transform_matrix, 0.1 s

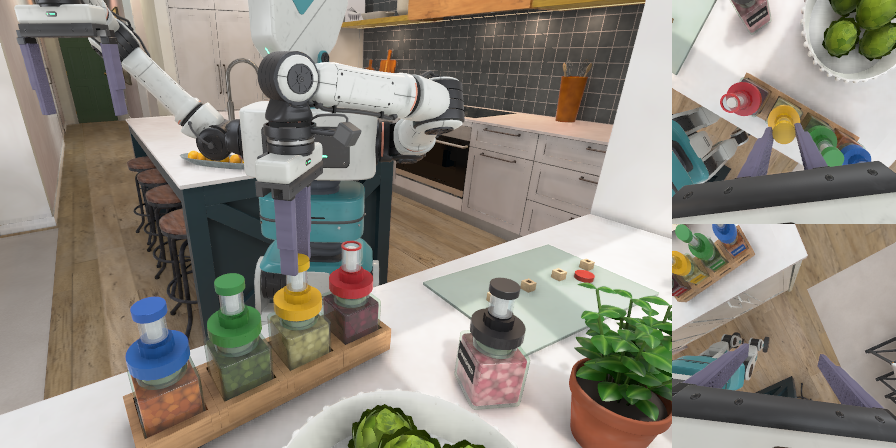R 341 -378 409, 0 0 -100, 0 -100 0, 128. L 532 40 213, 0 0 -100, 98 -22 0, 40. Base. Camera 1066 142 500, -92 -7 -39, -8 100 0
right matrix: 1.000 0.001 0.000 0.341 0.001 -1.000 0.000 -0.378 0.000 0.000 -1.000 0.409; gripper: 0.128
left matrix: 0.221 0.975 0.000 0.532 0.975 -0.221 -0.001 0.040 -0.001 0.000 -1.000 0.213; gripper: 0.040
base: 0.000 0.000 0.000

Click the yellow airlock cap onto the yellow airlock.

right matrix: 1.000 0.001 -0.001 0.342 0.001 -1.000 0.000 -0.378 -0.001 0.000 -1.000 0.409
left matrix: 0.221 0.975 -0.002 0.532 0.975 -0.221 -0.001 0.040 -0.001 -0.002 -1.000 0.205; gripper: 0.032
